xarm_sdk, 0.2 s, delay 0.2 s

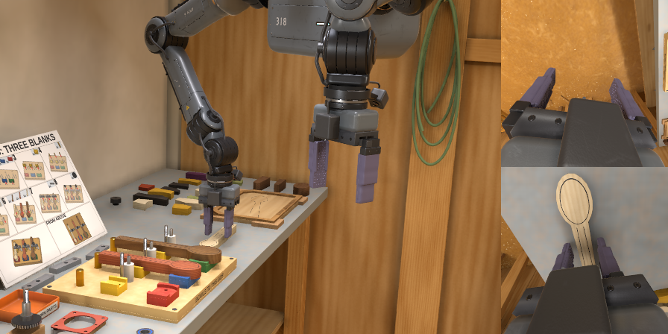R 75 -311 894, 0 0 -100, 59 -80 0, 42. L 317 378 1194, 0 0 -100, 0 -100 0, 94. Base. Camera 1069 1159 1456, -58 -78 -22, -81 59 4
right.set_servo_cartesian([75.1, -310.9, 894.3, 179.9, 0.0, 36.4])
right.set_gripper_position(384)
left.set_servo_cartesian([317.4, 378.1, 1193.7, -179.9, 0.0, 0.0])
left.set_gripper_position(850)
base.move(0.0, 0.0, 0.0)

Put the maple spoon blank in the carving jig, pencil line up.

right.set_servo_cartesian([73.9, -310.7, 874.9, 179.9, 0.1, 36.4])
left.set_servo_cartesian([317.1, 378.0, 1193.9, -180.0, 0.0, 0.0])
base.move(-0.1, -0.1, 0.0)
